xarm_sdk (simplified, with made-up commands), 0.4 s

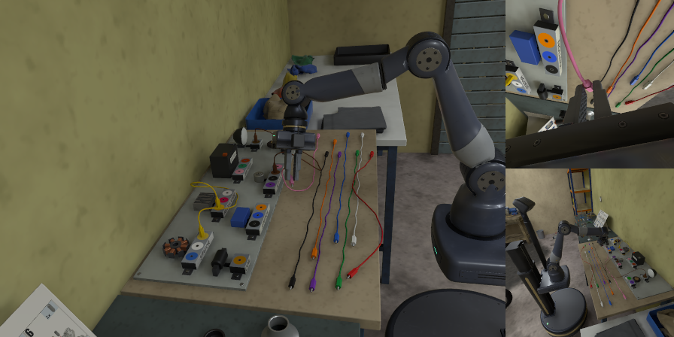R 568 116 130, 3 49 -87, -88 -40 -26, 12. Base. Camera 372 1089 684, 26 -85 -46, -96 -24 -11
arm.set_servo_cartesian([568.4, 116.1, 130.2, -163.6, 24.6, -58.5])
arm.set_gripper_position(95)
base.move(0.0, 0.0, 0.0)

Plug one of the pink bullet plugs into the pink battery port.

arm.set_servo_cartesian([579.1, 45.6, 137.1, -161.7, 10.4, -48.0])
arm.set_gripper_position(2)
base.move(-0.1, 0.2, 0.0)
